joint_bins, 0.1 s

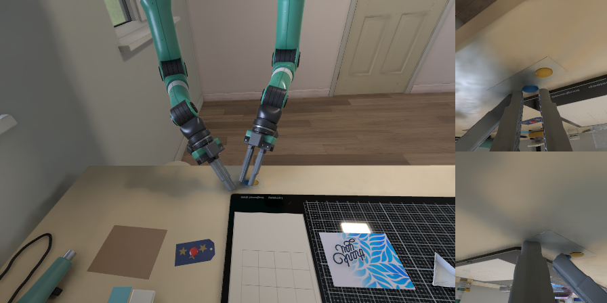R joints -19 0 87 25 -49 -37, 366 11 15, 47 50 -72, -73 69 0, 0. L joints -16 -10 100 13 -49 -19, 351 59 24, 59 -34 -73, 49 87 0, 18. Torso joints 374. Base. Camera 758 66 473, -76 -10 -64, -6 99 -8

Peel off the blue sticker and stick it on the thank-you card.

128 128 128 128 128 128 2 136 132 127 125 127 133 34 128 128 128 128
